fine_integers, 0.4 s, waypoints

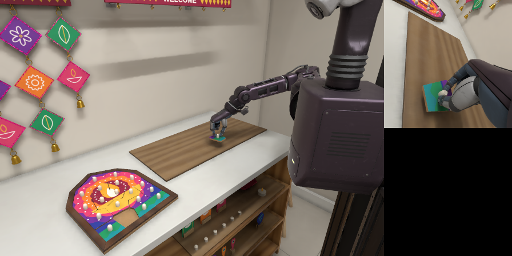R 357 -365 823, 4 1 -100, 96 29 5, 4, tips 13 27 104, 13 49 105, 5 37 61, -8 34 54, -18 33 48. Base. Camera 239 533 1255, 23 -89 -40, -97 -24 -3
35686,-36521,82308,18530,25026,599,357,1264,2675,10410,1320,4932,10526,540,3653,6054,-810,3372,5391,-1816,3285,4833,0,0,0

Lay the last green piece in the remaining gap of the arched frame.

40861,-23988,82219,18347,24791,1148,63,1275,2810,10441,1360,4769,10408,534,3651,6041,-815,3379,5385,-1803,3284,4819,-11,-10,0
